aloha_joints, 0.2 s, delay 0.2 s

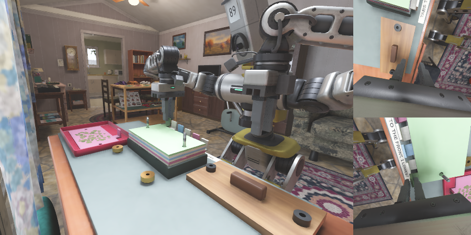R joints 108 37 -90 110 108 -96 -16, 385 -115 101, 0 0 -100, 100 0 0, 12. L joints 123 55 -98 114 115 -99 -29, 366 216 143, 0 0 -100, -100 -1 0, 34. Torso joints 236. Base. Camera 745 400 255, -59 -77 -24, -79 61 2
[2.140, 0.951, -1.706, 1.991, 2.009, -1.736, -0.510, 0.31, 1.892, 0.639, -1.566, 1.911, 1.882, -1.671, -0.283, 0.11, 0.236, 0.000, 0.000, 0.000]

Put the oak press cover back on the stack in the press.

[2.037, 0.898, -1.736, 1.779, 1.897, -1.709, -0.685, 0.31, 1.967, 0.782, -1.519, 1.931, 1.959, -1.777, -0.374, 0.11, 0.236, 0.000, 0.000, 0.000]
